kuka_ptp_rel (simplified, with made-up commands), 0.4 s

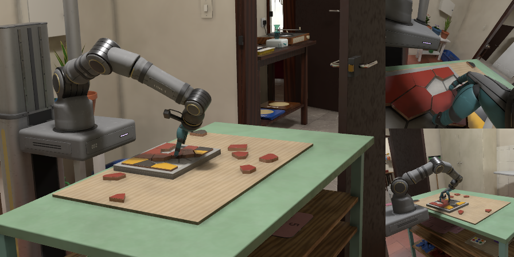R joints 27 62 42 74 -8 86 -102, 438 47 42, -31 -15 -94, -48 88 2, 43, tips 13 1 104, 13 76 105, 6 38 53. Torso joints 525. Base. Camera 1467 -1497 552, -52 82 -23, 85 52 -4

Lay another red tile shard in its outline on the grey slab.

PTP_REL {A1 4.10, A2 -1.53, A3 1.66, A4 -4.89, A5 6.53, A6 -9.98, A7 4.86}
GRIP(46.5)
SET_thumb({thumb_x -0.1, thumb_y -1.7, thumb_z 0.0})
SET_index({index_x -0.1, index_y 4.4, index_z 0.1})
SET_middle({middle_x 0.0, middle_y -2.3, middle_z 6.5})
